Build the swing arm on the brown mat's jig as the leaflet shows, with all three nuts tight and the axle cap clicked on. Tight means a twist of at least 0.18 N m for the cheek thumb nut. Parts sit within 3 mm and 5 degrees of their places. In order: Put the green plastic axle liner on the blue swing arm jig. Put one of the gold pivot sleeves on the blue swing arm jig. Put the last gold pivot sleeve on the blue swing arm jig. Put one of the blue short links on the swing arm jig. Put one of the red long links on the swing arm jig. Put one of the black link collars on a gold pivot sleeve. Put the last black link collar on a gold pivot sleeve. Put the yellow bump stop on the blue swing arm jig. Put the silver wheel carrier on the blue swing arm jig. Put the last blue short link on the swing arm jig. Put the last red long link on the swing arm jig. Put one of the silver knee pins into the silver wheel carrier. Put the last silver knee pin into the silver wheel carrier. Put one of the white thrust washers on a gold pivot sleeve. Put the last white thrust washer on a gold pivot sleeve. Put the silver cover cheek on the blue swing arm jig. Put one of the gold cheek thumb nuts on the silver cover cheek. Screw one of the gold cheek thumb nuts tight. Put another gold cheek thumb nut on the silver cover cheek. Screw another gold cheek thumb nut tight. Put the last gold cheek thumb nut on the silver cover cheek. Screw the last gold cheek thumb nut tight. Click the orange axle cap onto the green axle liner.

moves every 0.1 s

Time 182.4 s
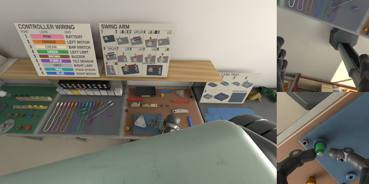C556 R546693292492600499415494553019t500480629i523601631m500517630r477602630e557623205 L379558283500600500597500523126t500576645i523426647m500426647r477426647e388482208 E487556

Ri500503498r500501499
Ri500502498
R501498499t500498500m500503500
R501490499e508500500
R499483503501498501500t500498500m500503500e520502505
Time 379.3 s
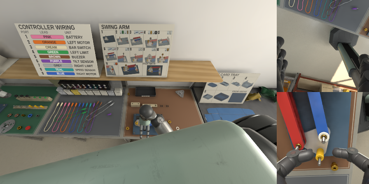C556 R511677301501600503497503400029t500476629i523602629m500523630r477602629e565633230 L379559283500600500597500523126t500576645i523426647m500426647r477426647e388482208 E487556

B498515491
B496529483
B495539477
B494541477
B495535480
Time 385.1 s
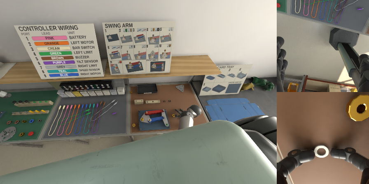C556 R595703313501600500494500600023t500478628i523602629m500519630r477602629e550634238 L379559283500600500597500523126t500576645i523426647m500426647r477426647e388482208 E487556

Rt500503500m500496500
Rm500496501
Rt500503501m500496501
Rt500499500m500499500
Rt500501499i500498502m500497498r500498501
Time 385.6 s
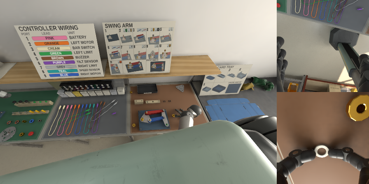C556 R595702313501600501494500600019t500479629i523602629m500516630r477602630e550634238 L379559283500600500597500523126t500576645i523426647m500426647r477426647e388482208 E487556

Rt500502498i500495504m500496497r500495504
Rt500504499i500494505m500495498r500494505
Ri500494505r500494505
Ri500494505r500494505
hold
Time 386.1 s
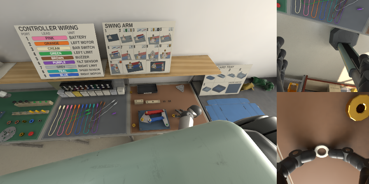C556 R595702313501600501494499600018t500480629i523599632m500516630r477599633e549634238 L379559283500600500597500523126t500576645i523426647m500426647r477426647e388482208 E487556

Rt500503499i500494505r500494505
R501500498
R501496498
R501493498i500494505r500494505
R501492499i500493505
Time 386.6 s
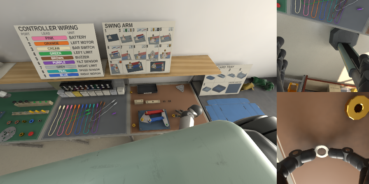C556 R595700313501600501494499600018t500480629i523593637m500516630r477593637e550634237 L379559283500600500597500523126t500576645i523426647m500426647r477426647e388482208 E487556

R492488502
R474482506i500498501
R459477509i500498501r500499501e527497485
R451475510501501501500e534497489
R448473511i500497502e538497498
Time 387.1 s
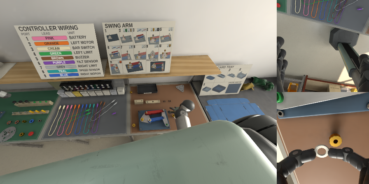C556 R576689317501600501495499600018t500480629i523588640m500516630r477591639e563633230 L379559283500600500597500523126t500576645i523426647m500426647r477426647e388482208 E487556

R447473511e537498508
R446473512
R446473512
R445477511
R443484510
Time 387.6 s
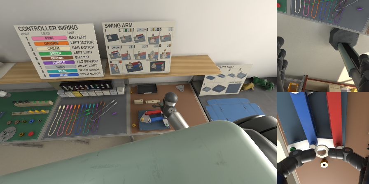C556 R546676322501600501495499600018t500480629i523586642m500516630r477590639e580632241 L379558283500600500597500523126t500576645i523426647m500426647r477426647e388482208 E487556

R442494510
R442504509501499502500
R448511508
R458513507
R473510505
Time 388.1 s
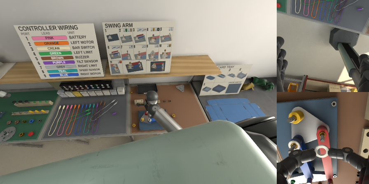C556 R520680326500600502494498600018t500480629i523586642m500516630r477590639e572634255 L379559283500600500597500523126t500576645i523426647m500426647r477426647e389482208 E487556

R489505502
R499501500
hold
hold
hold
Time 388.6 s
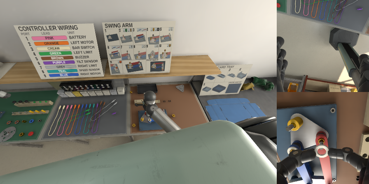C556 R518681327499600502494498600018t500480629i523586642m500516630r477590639e570635255 L379558283500600500597500523126t500576645i523426647m500426647r477426647e388482208 E487556

R501502500499500501500
R501505499498500501500
R501508499
R502510499
R502513499
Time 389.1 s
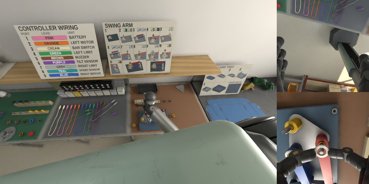C556 R518685327499600500494500600018t500480629i523586642m500516630r477590639e567635253 L379559283500600500597500523126t500576645i523426647m500426647r477426647e389482208 E487556

R501514499
R501511500
R501507500
hold
hold
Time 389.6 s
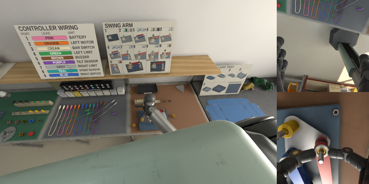C556 R518690327499600500494500600018t500480629i523586642m500516630r477590639e564636251 L379559283500600500597500523126t500576645i523426647m500426647r477426647e389482208 E487556

hold
R501500499t500502499m500498499
Rt500501500m500499500
Rt500499500m500501500
hold
Rt500498500m500502500
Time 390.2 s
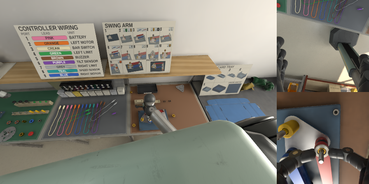C556 R518690327499600500494500600019t500479629i523586642m500516630r477590639e564636251 L379559283500600500597500523126t500576645i523426647m500426647r477426647e389482208 E487556

Rt500497500m500502500
Rt500494501m500505500
Rt500494501m500504500
Rt500497500i500506496m500504500r500505497
Rt500501500i500510493r500508494
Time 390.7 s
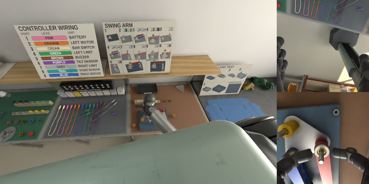C556 R518690327499600500494500600029t500474629i523589640m500521630r477592638e564636251 L379559283500600500597500523126t500576645i523426647m500426647r477426647e389482208 E487556

Ri500510493r500509493
Ri500510492r500507494
Ri500508494r500505495
Rr500504496
Ri500503497r500504496
hold
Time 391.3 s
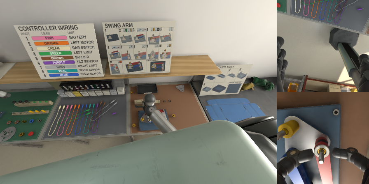C556 R518690327499600500494500600028t500476629i523601630m500522630r477598633e564636251 L379559283500600500597500523126t500576645i523426647m500426647r477426647e389482208 E487556

Ri500501499
Rr500506494
hold
R502499499
Rr500504496
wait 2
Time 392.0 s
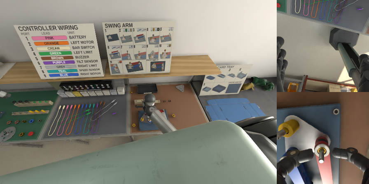C556 R518690327499600500494500600028t500476629i523603629m500522630r477599633e565635251 L379559283500600500597500523126t500576645i523426647m500426647r477426647e389482208 E487556

R501492499t500496500m500504500
R501484499
R501481499t500497500r500504496
R503482501500499499500
R515491513505493499500
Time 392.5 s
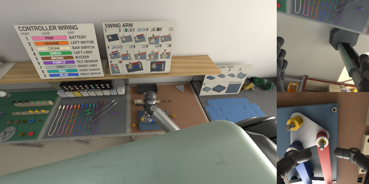C556 R519682328500600502492498600035t500473629i523603629m500526630r477598633e568635254 L379559283500600500597500523126t500576645i523426647m500426647r477426647e389482208 E487556

R529500526510486499500
R539505533512481498500r500504496
R543507536512477496500
R545510536509470494500
R548514534505464492500
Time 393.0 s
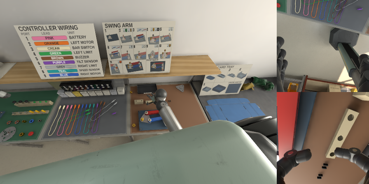C556 R541686347501598519449484584036t500472629i523603629m500526630r477598633e565635249 L379558283500600500597500523126t500576645i523426647m500426647r477426647e388482208 E487556

R548516534503461490500r500506494
R547516532501461489500
R540513526501466491500r500504496
R531510520501474493500r500504496
R517506510500486496500
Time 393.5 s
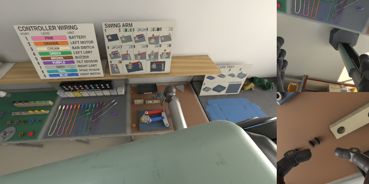C556 R561693361504597522408495539036t500472629i523603629m500526630r477598633e561635256 L379558283500600500597500523126t500576645i523426647m500426647r477426647e388482207 E487556

R507501502500495499500r500504496
hold
hold
hold
Rr500504496
R501499500
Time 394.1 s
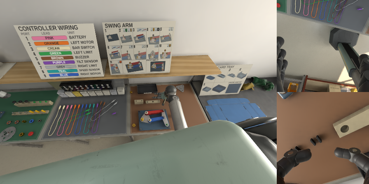C556 R562693361504597522407495537036t500472629i523603629m500526630r477598633e562635257 L379559283500600500597500523126t500576645i523426647m500426647r477426647e388482207 E487556

L501501499
Re499506500 L501505499e500506501
Rr500506494e499510500 L501508498e500510501
Re499512501 L501510498e501511501
R501498500r500504496e500513501 L501512499e500512501
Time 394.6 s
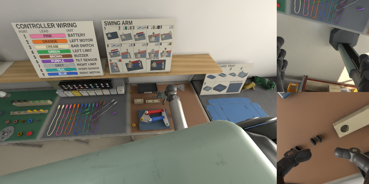C556 R562690362504597522407495537036t500472629i523603629m500526630r477599633e561635257 L379559283500600500597500523126t500576645i523426647m500426647r477426647e388482207 E487556

Rr500504496e500516502 L502515499e500516502
Re500518502 L502516499e500518502
Rr500504496e499519502 L501518499e500519501
Re499519503 L501519499e500519501
Re500520504 L501520499e500520501
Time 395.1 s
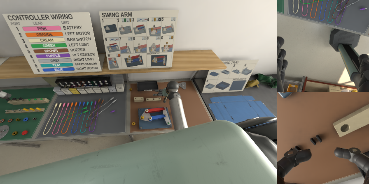C556 R562680362504597522407495537036t500472629i523603629m500526630r477598633e560635258 L379559283500600500597500523126t500576645i523426647m500426647r477426647e388482207 E487556

Re501520504 L501520499e500521501
Rr500504496e501520505 L501520499e499521501
Re500520505 L501520499e500520501
Re499520506 L501519499e500520501
Re499520506 L501518499e501520501
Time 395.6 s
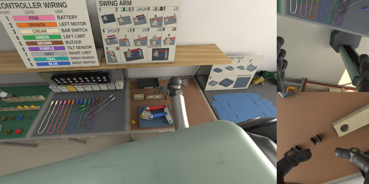C556 R562669362504597522407495537036t500472629i523603629m500526630r477598633e560635260 L379559283500600500597500523126t500576645i523426647m500426647r477426647e388483208 E487556

Rr500506494e500518507 L502516499e501518501
R501500500e500515506 L502514498e501515501
Rr500504496e500512505 L501511499e500512501
Rr500504496e500510504 L501509499e500510501
L501507499e500507501
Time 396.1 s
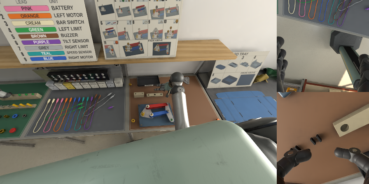C556 R562661362504597522407495538036t500472629i523603629m500526630r477598633e560635263 L379558283500600500597500523126t500576645i523426647m500426647r477426647e388482207 E487556

R501500499r500504496 L501504499e500505501
hold
hold
R503500502501498499500
R517500513501487497500r500504496
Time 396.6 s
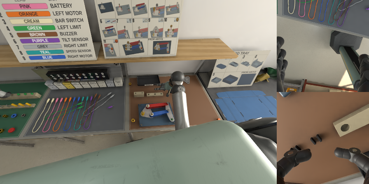C556 R562659362504597523407495537036t500472629i523603629m500526630r477598633e560635264 L379558283500600500597500523126t500576645i523426647m500426647r477426647e388482208 E487556

R533499526502474495500
R544499535503466493500
R548499539504462491500
R550498539504465491500r500504496
R550498539504471492500
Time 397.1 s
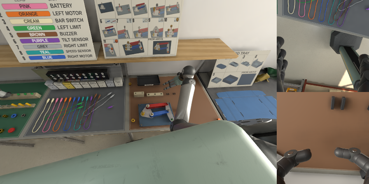C556 R584659381501596529403508478036t500472629i523603629m500526630r477598633e558630281 L379558283500600500597500523126t500576645i523426647m500426647r477426647e388482207 E487556

R549498541
R548498541500497500500
R542500533496494499500r500504496
R536503524492483495500
R529505513487468492500
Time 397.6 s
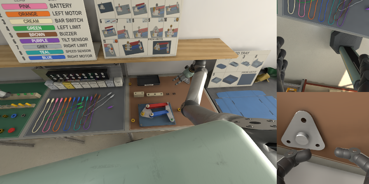C556 R607659400499597525412511453036t500472629i523603629m500526630r477597634e574616303 L379558283500600500597500523126t500576645i523426647m500426647r477426647e388482207 E487556

R523506505484458492500
R518506501485460494500r500504496
R514504500488468497500
R508502498493483499500
R503500498498495500500
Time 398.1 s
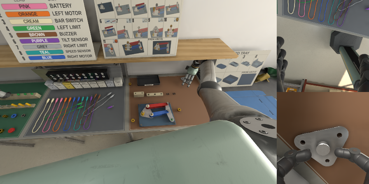C556 R616663401501600501457501410036t500472629i523603629m500526630r477597634e589594317 L379558283500600500597500523126t500576645i523426647m500426647r477426647e388482207 E487556

R499499498r500504497
hold
hold
R498502500r500504496
R497505501
